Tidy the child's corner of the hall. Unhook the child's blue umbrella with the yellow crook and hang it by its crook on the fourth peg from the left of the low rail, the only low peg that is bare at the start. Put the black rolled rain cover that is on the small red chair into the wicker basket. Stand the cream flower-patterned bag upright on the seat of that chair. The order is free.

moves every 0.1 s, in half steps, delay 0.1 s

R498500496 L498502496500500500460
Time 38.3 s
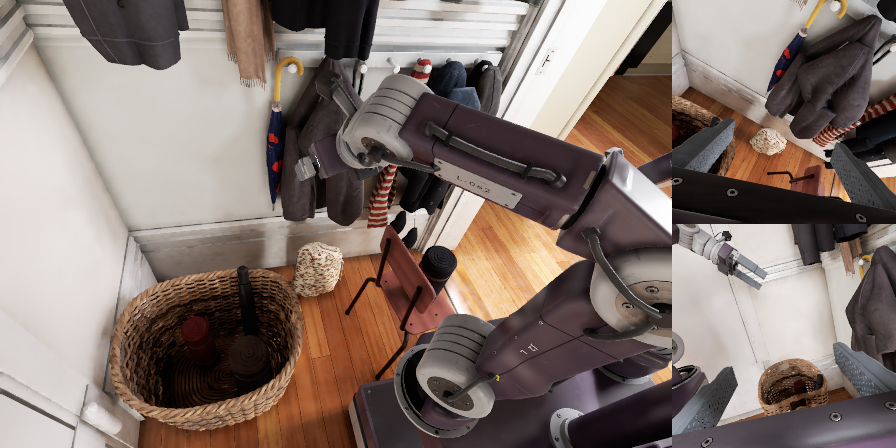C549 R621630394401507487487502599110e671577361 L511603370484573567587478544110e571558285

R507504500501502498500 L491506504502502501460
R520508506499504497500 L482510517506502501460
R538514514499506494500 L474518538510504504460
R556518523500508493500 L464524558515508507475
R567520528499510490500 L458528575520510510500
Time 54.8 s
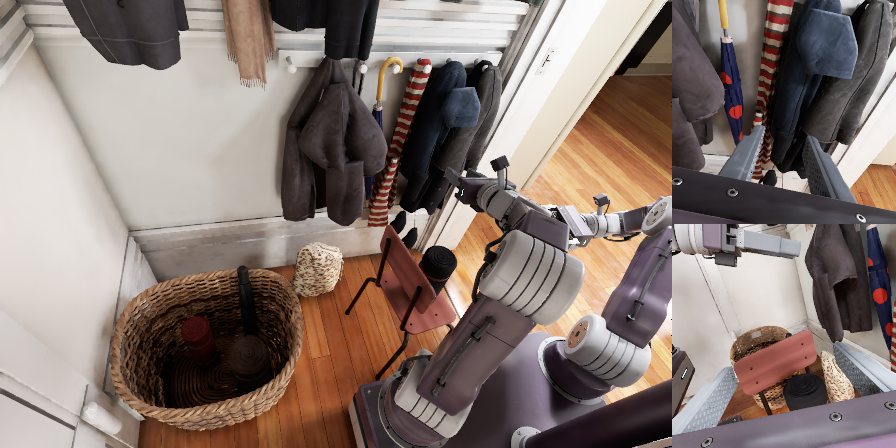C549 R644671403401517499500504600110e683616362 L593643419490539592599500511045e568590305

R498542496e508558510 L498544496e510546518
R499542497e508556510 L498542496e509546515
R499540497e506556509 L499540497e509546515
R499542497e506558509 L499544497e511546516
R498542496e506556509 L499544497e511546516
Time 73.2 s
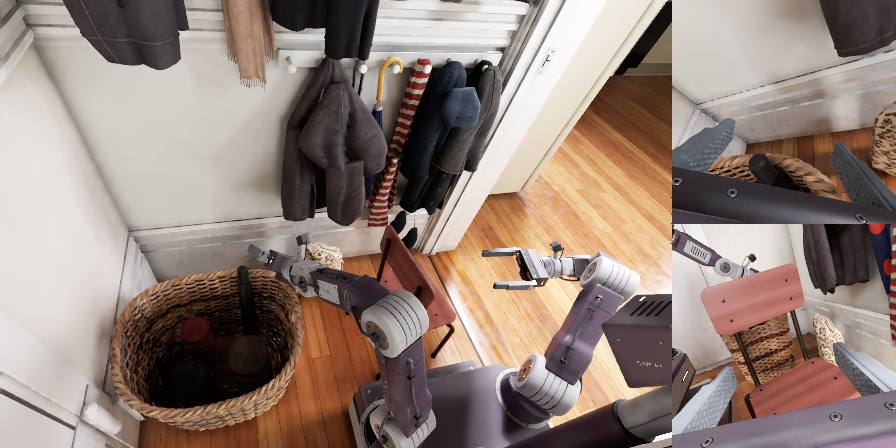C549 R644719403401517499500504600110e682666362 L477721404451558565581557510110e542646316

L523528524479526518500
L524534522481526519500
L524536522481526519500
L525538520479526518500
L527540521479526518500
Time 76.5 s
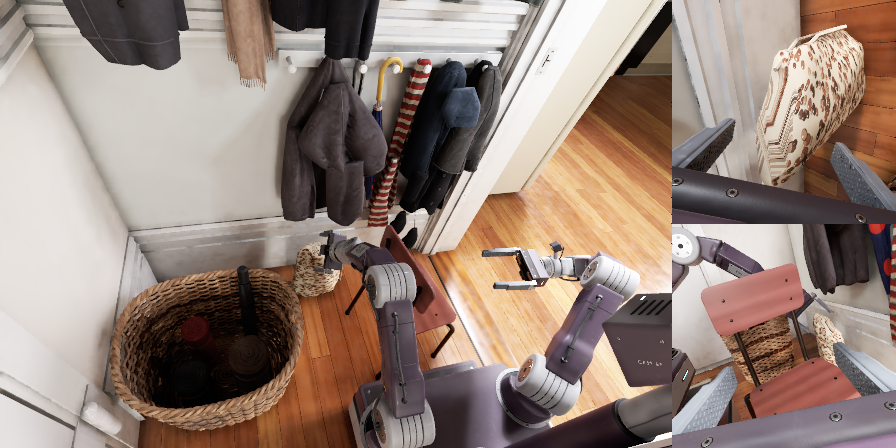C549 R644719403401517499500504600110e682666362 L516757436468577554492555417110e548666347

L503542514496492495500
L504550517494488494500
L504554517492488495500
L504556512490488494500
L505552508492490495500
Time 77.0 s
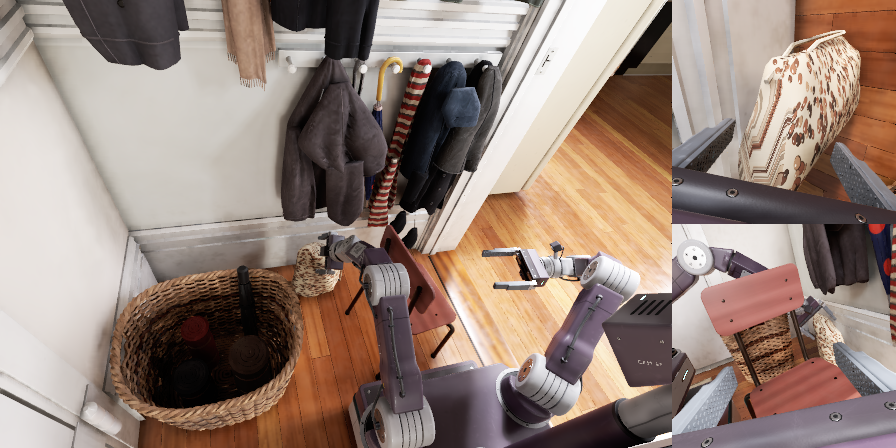C549 R644719403402517499500504600110e682666362 L516768440467582547501551414110e548677354

L504548505492490495500
L502544501494492494500
L502542501494492494500
L500534500495494497500
L502532497495494497500
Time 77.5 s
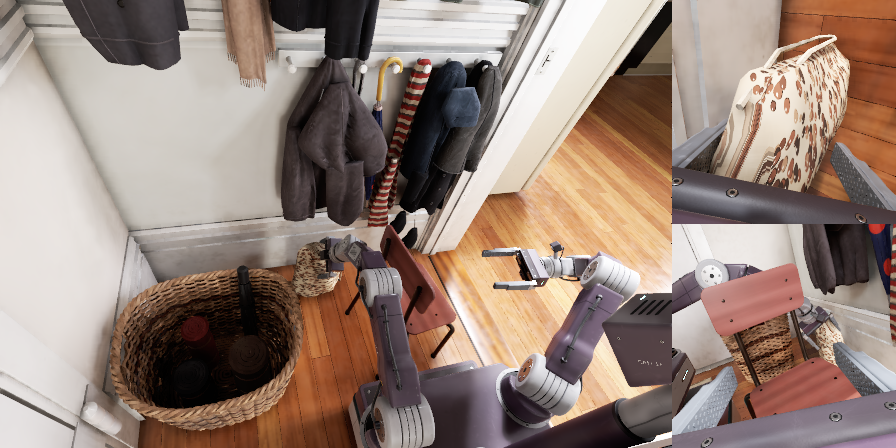C549 R644719403401517499500504600110e682665362 L517780442467587538512544411110e548690360

L501526494
hold
hold
hold
L499502497500500500460
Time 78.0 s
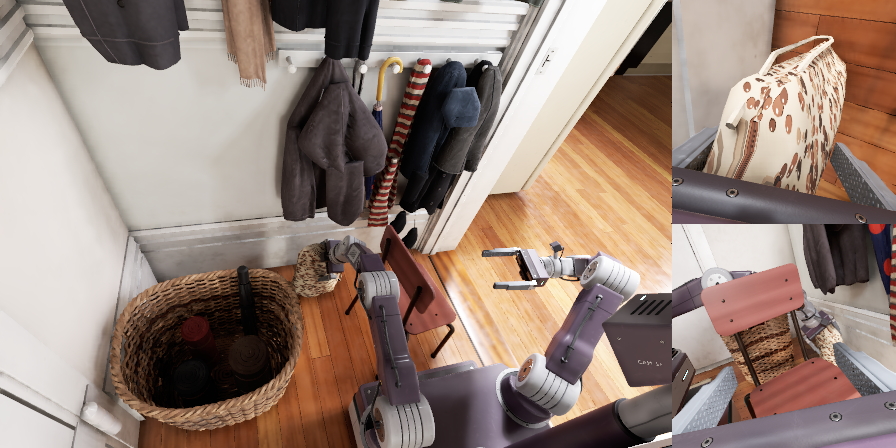C549 R644719403401517499500504600110e682666362 L517785442468588535515541410110e548694361

L499500497500500500460
L499500497501500498460
L499502497501500498490
L499504502503500499460
L500498493502504501490
L503488476499508502490
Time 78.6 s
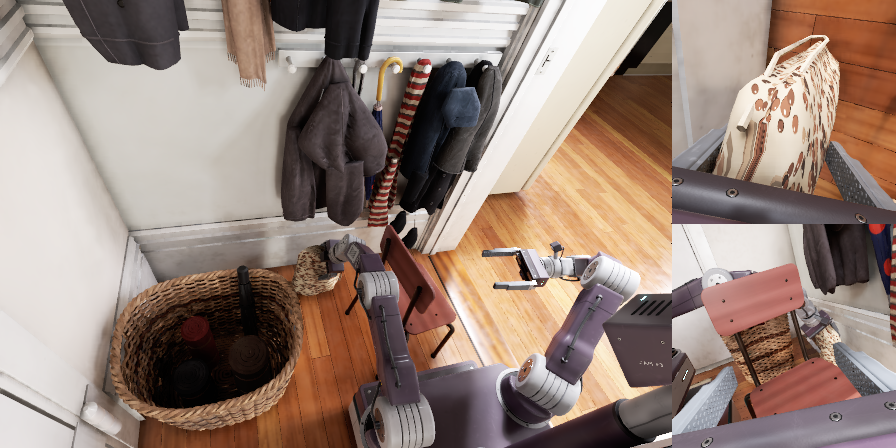C549 R644719403401517499500504600110e682666362 L518784441468589533515539409098e548695362

L504476463493512503490
L506468457492514502490
L511468445490516501460
L511470436489516503490
L512474427489514503490
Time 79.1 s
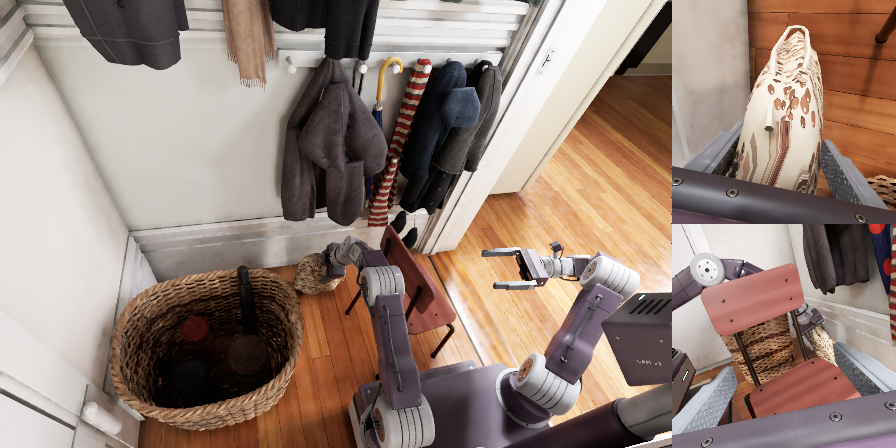C549 R644719403401517499500504600110e682666362 L520780431471591530504532405080e548682357

L515474420489514503490
L516476418489514503490
L515478420487514501490
L513484430489512503490
L509486444492510502490
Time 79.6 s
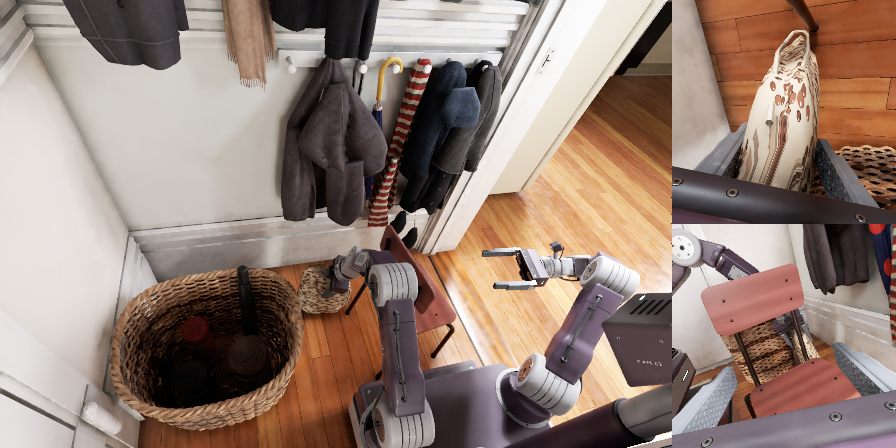C549 R644719403401517499500504600110e682666362 L524774411473594523491521403070e550666348

L506490468497506501490
L500494488500502500490
L499498497500500500490
L500498500500498500490
L500496500502500501490
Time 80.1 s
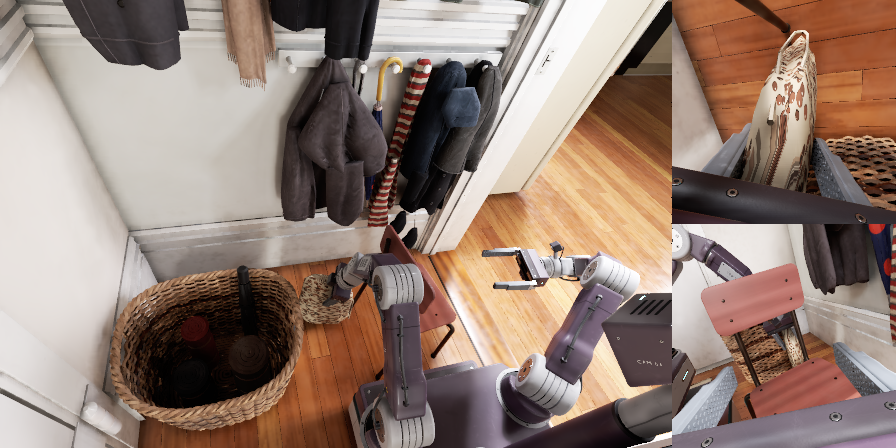C549 R644719403401517499500504600110e682666362 L525773403474594520486517402062e550662344

L500496500502500501490
L500496500502500501490
R499498497 L498494499
R499492497e506506509 L498488499e504498505
R499484497e506496509 L498480499e503488507
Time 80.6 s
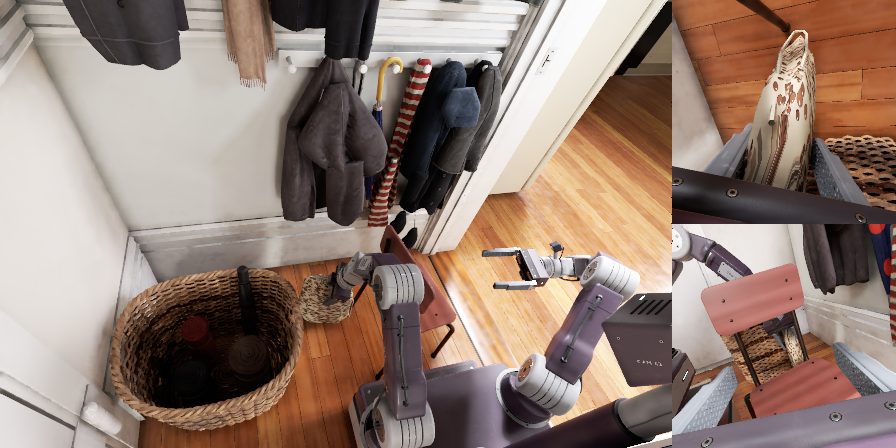C549 R644719403401517499500504600110e682665361 L525772403473594520486517402061e551662344

R498476499e505488510 L500472500e503480507
R498468499e505482510 L501466498e503474507
R499460497e506476509 L501460498e504468505
R499454497e505470508 L500452500e504462505
R499450497e505466508 L500446500e503458502
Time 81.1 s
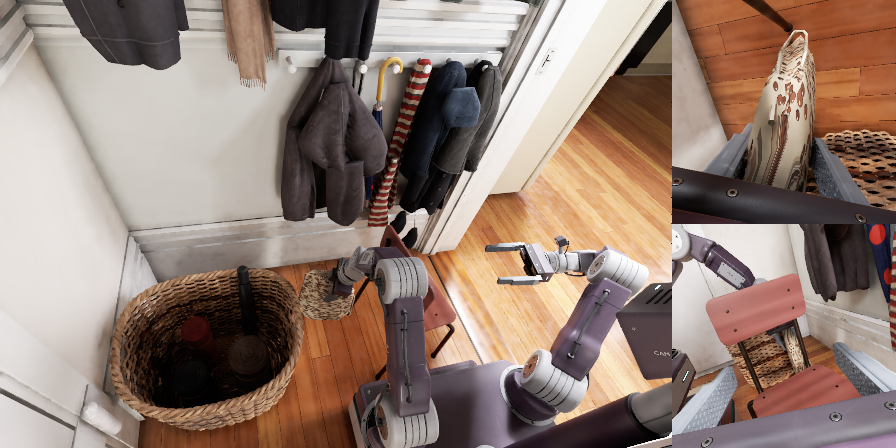C549 R644711403401517499500504600110e682658361 L525765403473594520486517402061e551655344

R499448497e505466508 L498444499e503458502
R499454497e506470509 L499452497e504462505
R498458499e505472510 L499454497502500501500e503464507
R498458499e505472510 L501456498e503464507
R498458496e505472510 L500454500e503464507
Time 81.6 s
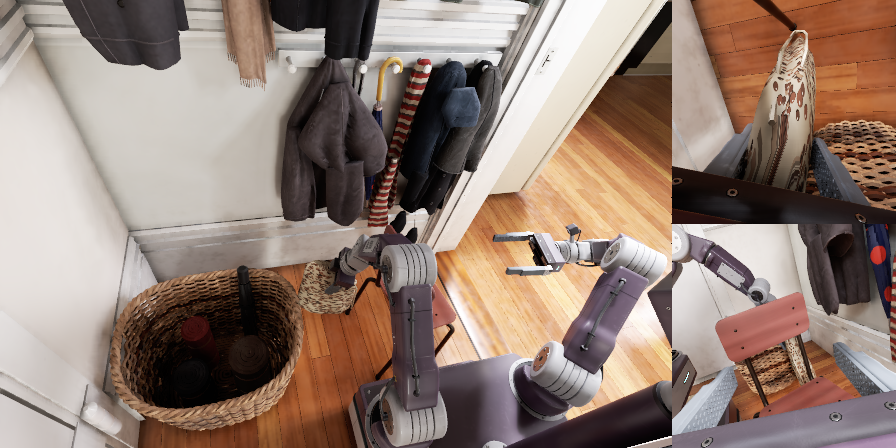C549 R644698403402517499500504600110e682646361 L525752403473594520486517402061e551642343

R498460496e507474511 L498458499e502466508
R499460497e507474511 L498456499e502466508
R499460497e507474511 L499458497e504466509
R499458497e507472511 L501454498e505464508
R499458497e507472511 L501456498e504464509
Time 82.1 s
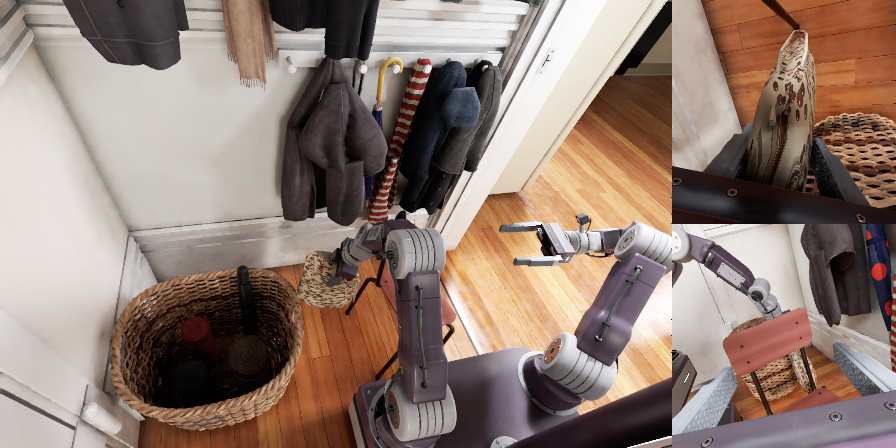C549 R644687403402517499500504600110e682634361 L525741403473594520486517402061e551631343

R499456497e507472511 L500454500e505464508
R499458497e507474511 L498456499e503466507
R498460496e507474511 L499456497e503466507
R498458496e507474511 L499454497e503464507
R499458497e507474511 L499456497e505466508
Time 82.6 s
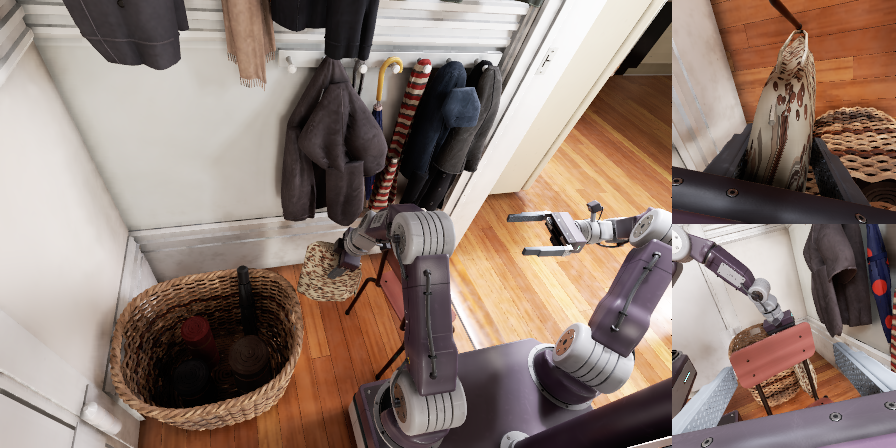C549 R644676403402517499500504600110e682623361 L525729403473594520486517402061e551620343

R499456497e507474511 L498454499e505466508
R498460496e507474511 L501456498e504466509
R498458496e507474511 L501454498e505464508
R498460499e507476511 L499458497e504468509
R498460499e507476511 L498458499e504468509
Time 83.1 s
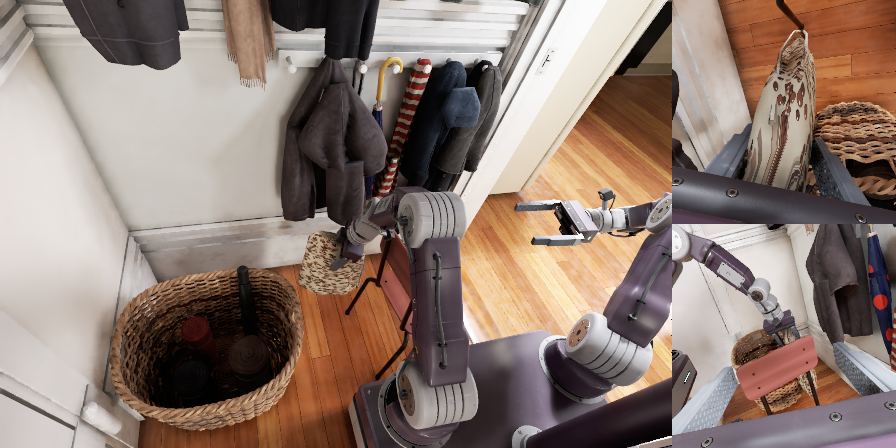C549 R644664403401517499500504600110e682611361 L525718403473594520486517402061e551608343

R498460496e507476511 L498456499e504466509
R498460496e507474511 L499456497e504466509
R499458497e507474511 L499454497e505466508
R499456497e507474511 L499454497e505466508
R498458496e507474511 L501456498e504466509
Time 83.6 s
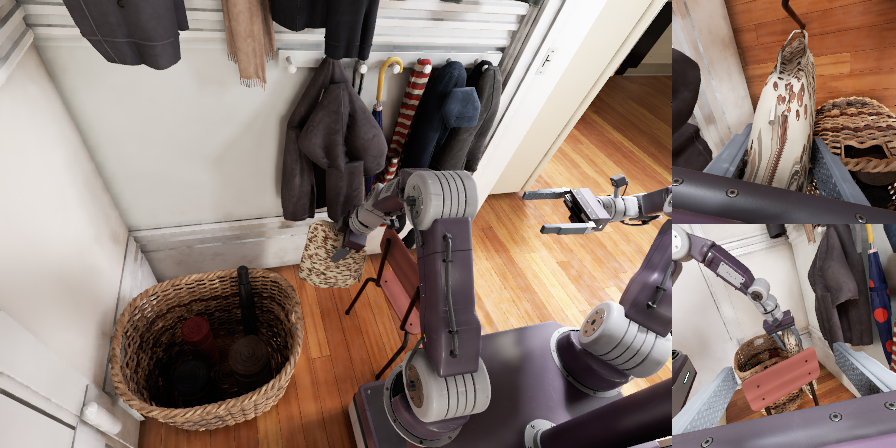C549 R644653403402517499500504600110e682600361 L525707403473594520486517402061e551597343

R498458496e507474511 L499456497e504466509
R499460497e509476513 L499456497e504468509
R499460497e509476513 L499456497e504468509
R499464494e508478514 L499460497e504470512
R498470496e509482515 L499468497e505474515
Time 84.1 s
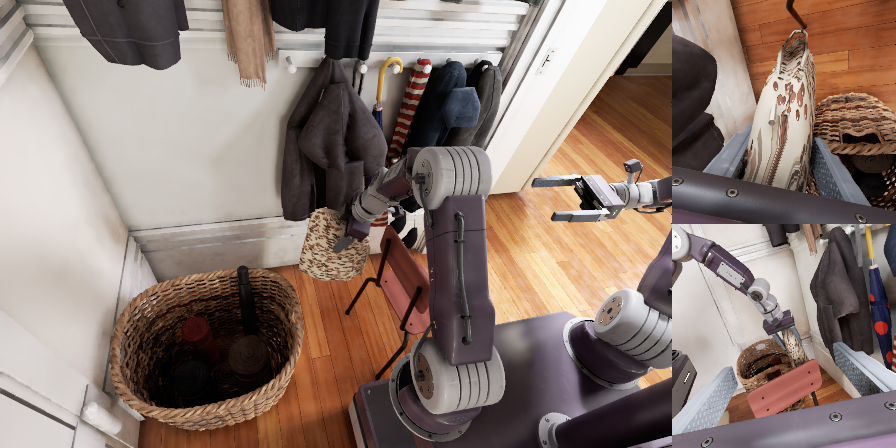C549 R644642403402517499500504600110e682589361 L525695403473594520486517402061e551586343

R498478496e509490515 L499476497e503482514
R498484496e508500514 L499482497e503494514
hold
hold
R499498497
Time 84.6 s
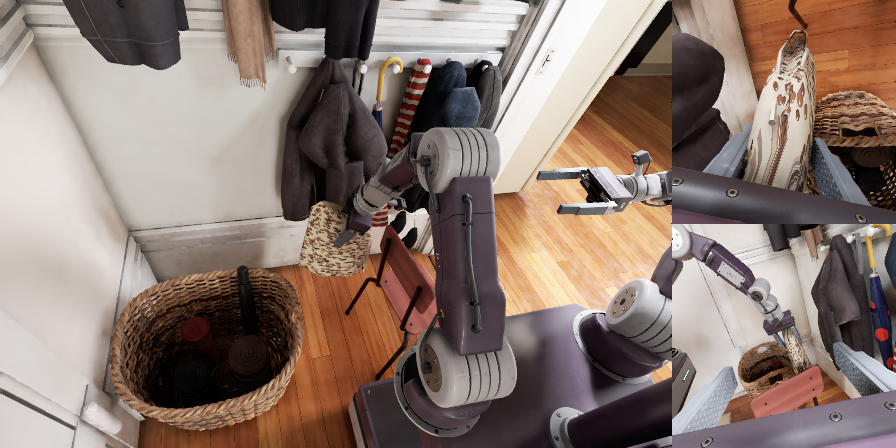C549 R644637403401517499500504600110e682583361 L525690403473594520486517402061e550580344

hold
hold
L505480492500504500500
L513460482499506502500
L521436473498510503500
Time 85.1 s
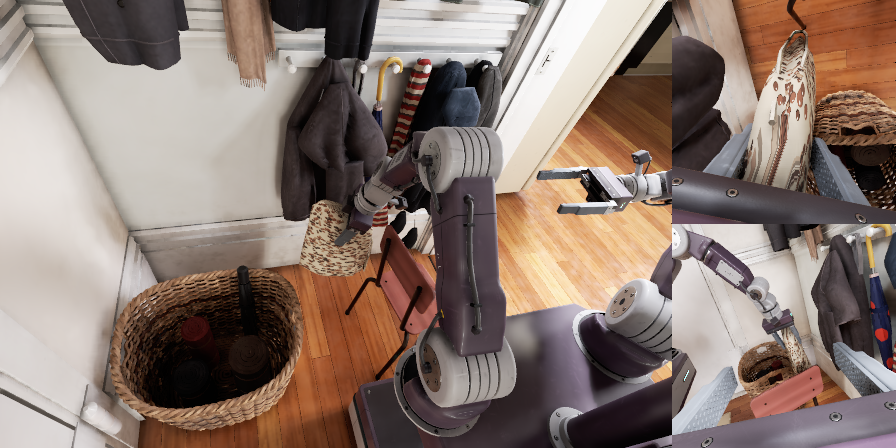C549 R644637404401517499500504600110e682583361 L526688402474594520484516403061e551579343

L528418466498514503500
L532406461498518503500
L534400460498520503500
L538398462500520504500
L541400464501522506500
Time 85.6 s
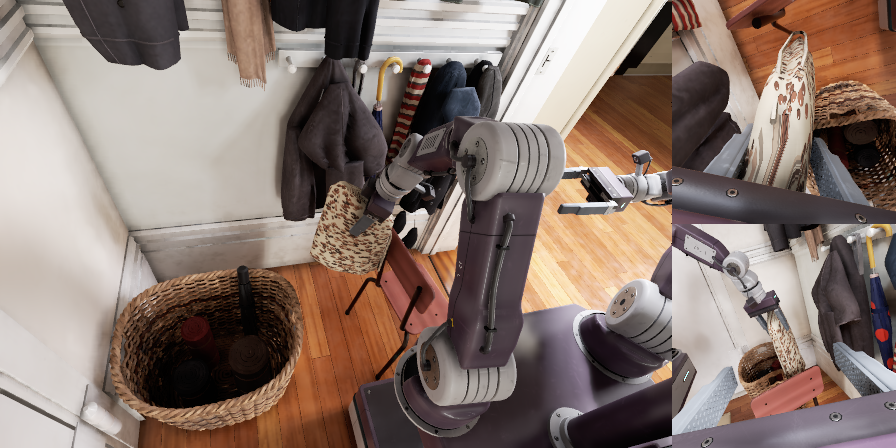C549 R644637403401517499500504600110e682583361 L534665393474594521469512406060e556566327

L545402466506524506500
L551404471507524507500
L563412478508526505500
L576422488510528504500
L592442501512528500500
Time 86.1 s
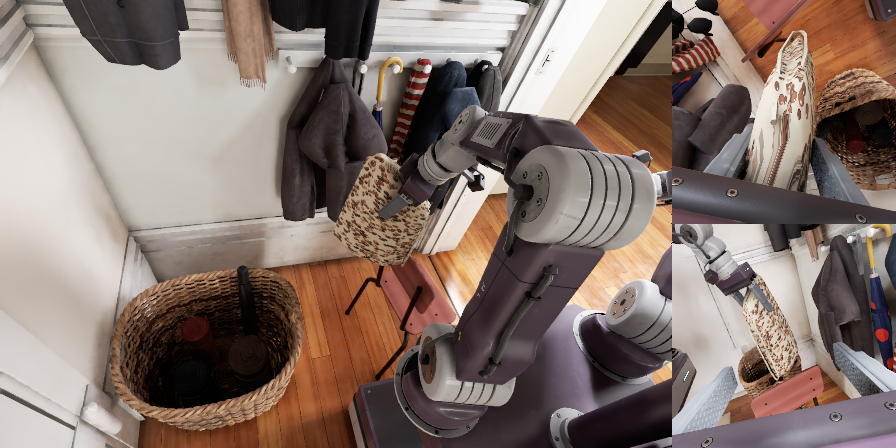C549 R644637403401517499500504600110e682583361 L549641386474592531448514415060e561558304

L604462511511528497500
L610484517508526495500
L610502519503524495500
L609518521500520496500
L607530522499518494500
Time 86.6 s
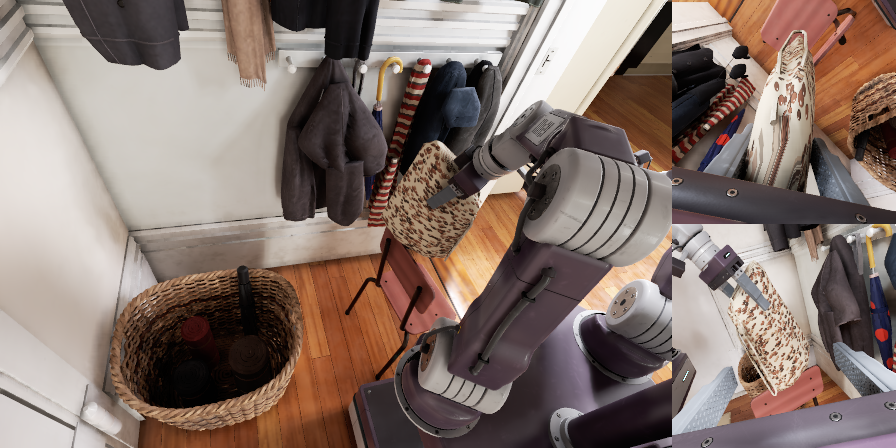C549 R644637403402517499500504600110e682583361 L577636390484590540431519430060e563558302

L598548521496516495500
L584566520494514499500
L565584517493510500500
L548596514494506499500
L529606511494504499500
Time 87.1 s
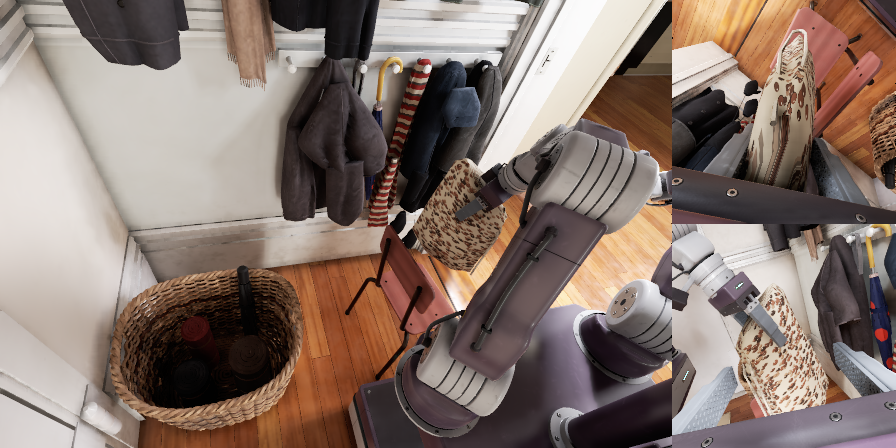C549 R644637403402517499500504600110e682583361 L599653396490593536423516438061e574563317

L514608508496504500500
L500610507497504501500
L493610507497504501500
L487610506
L482608506498502499500
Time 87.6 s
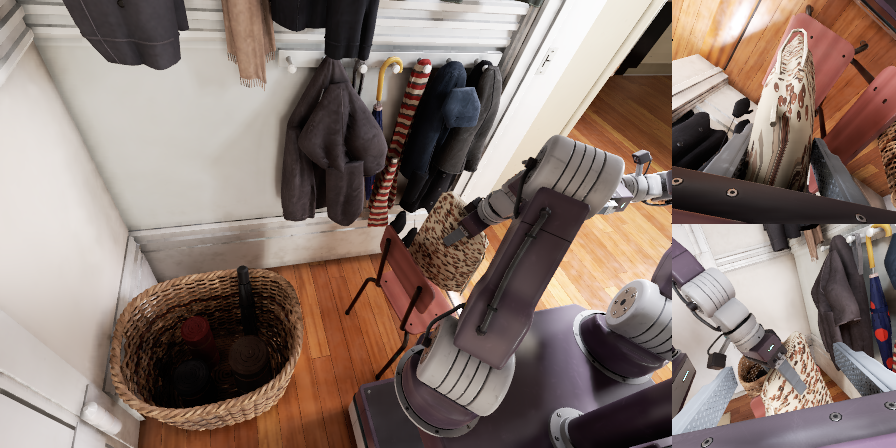C549 R644637403402517499500504600110e682583361 L601682400491594532421513440061e582573332

L483600501
L486590500
L490578496499500502500
L494568494
L495550492500500500500
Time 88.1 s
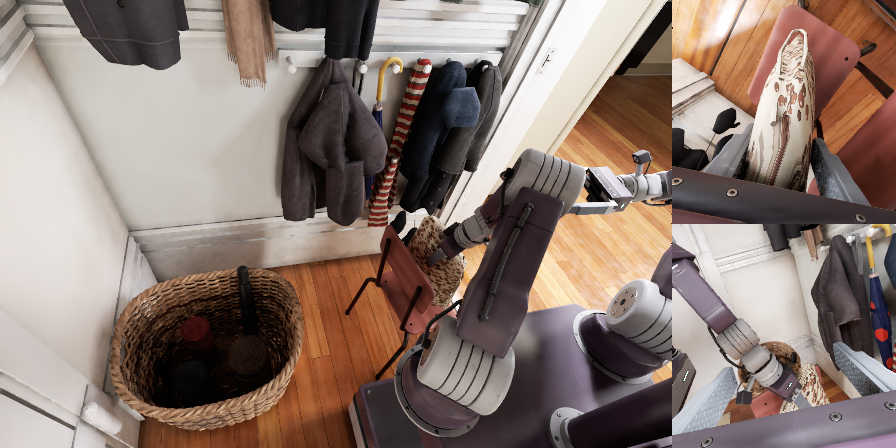C549 R644637403402517499500504600110e682583361 L598706401491595531421512440060e586587345

L495536492
L498528492
L499528490
L500528488
hold
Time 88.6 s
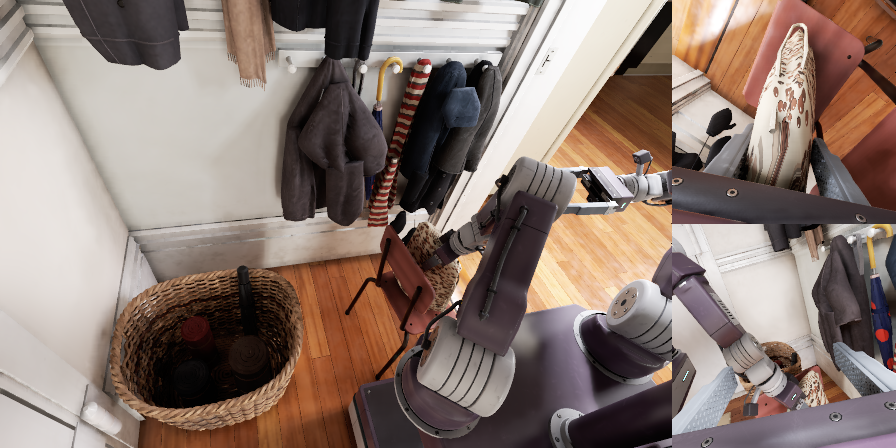C549 R644636403402517499500504600110e682583361 L597712402490594532421512440061e588593348

hold
L503526483
L502528485494500494540
L499518490497500498540
L497508493500500500540
L495494497502500501523
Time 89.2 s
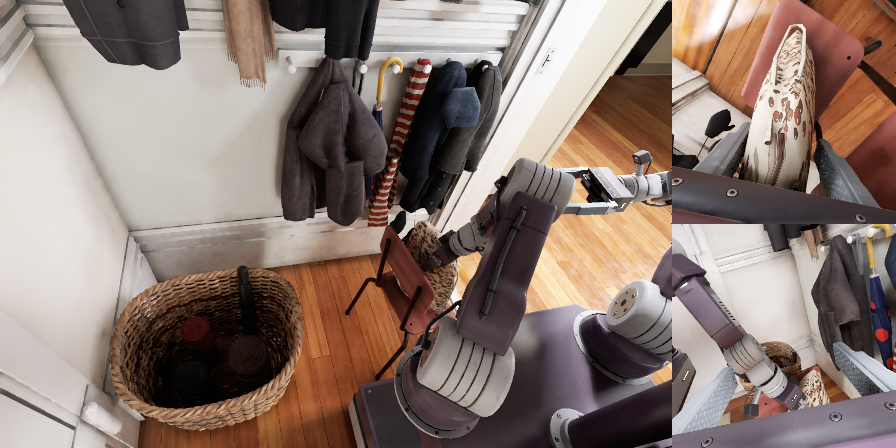C549 R644637403401517499500504600110e682583361 L598714402489594531421511440087e589594349

hold
L495500492
L497500493
L501486494
L505472492
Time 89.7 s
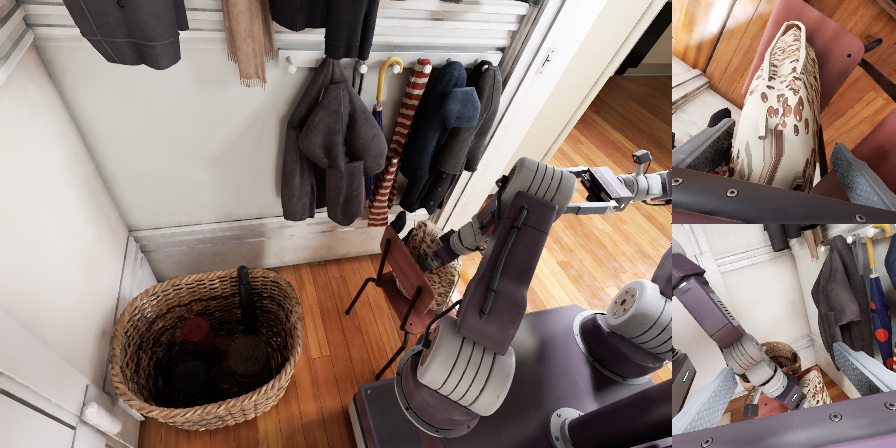C549 R644637403401517499500504600110e682583361 L597712402489594532421511440110e588593348

L506460487
L506452483501500498500
L506440480
L503430476
L504424474
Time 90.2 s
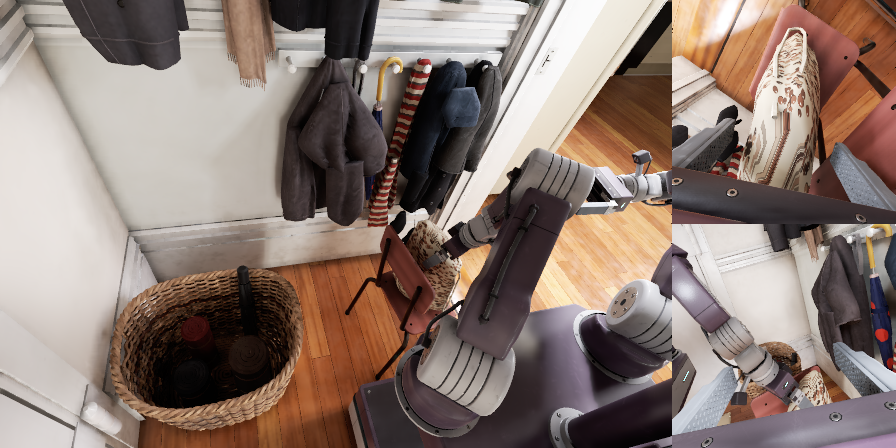C549 R644637403401517499500504600110e682583361 L599700400490594532421512440110e587584342

L505424473
L505438477
L503456483
L501478491
hold
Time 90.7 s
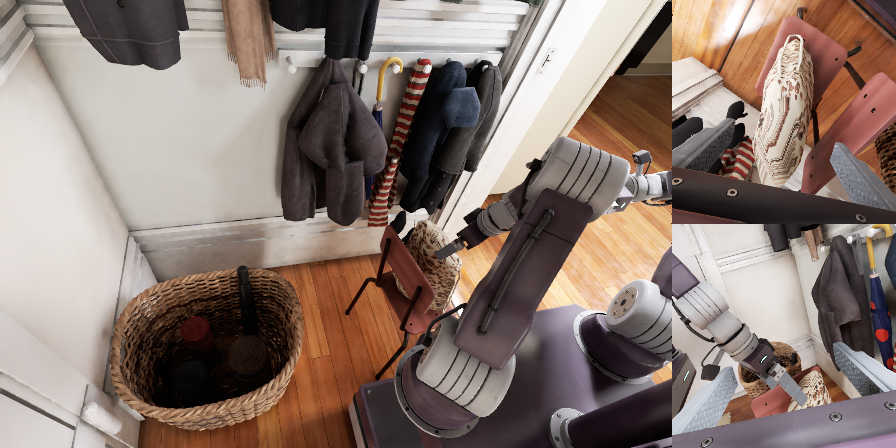C549 R644637403401517499500504600110e682583361 L601682394490594533421512440110e583573331

hold
hold
hold
hold
hold
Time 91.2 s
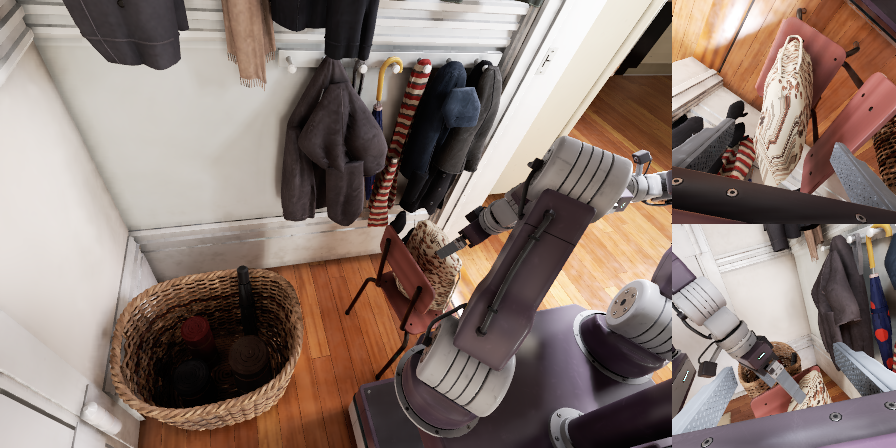C549 R644637403401517499500504600110e682583361 L601681394490594532421512440110e583572330

hold
hold
hold
hold
hold
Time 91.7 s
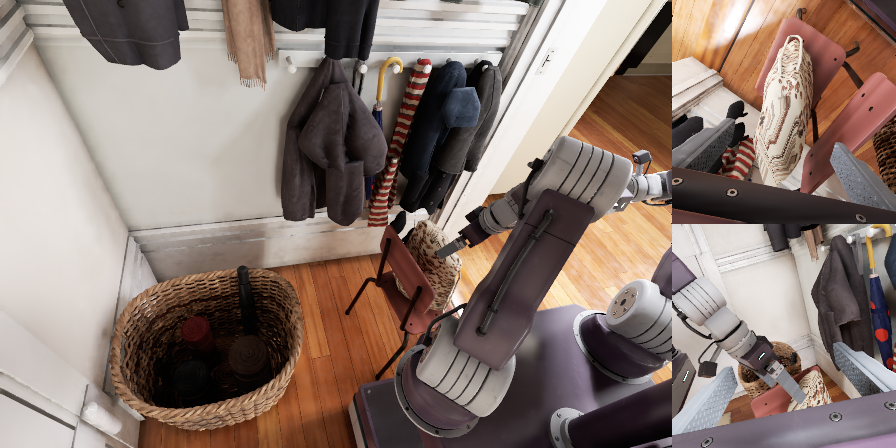C549 R644637403401517499500504600110e682583361 L601681394490594532421512440110e583572330

done
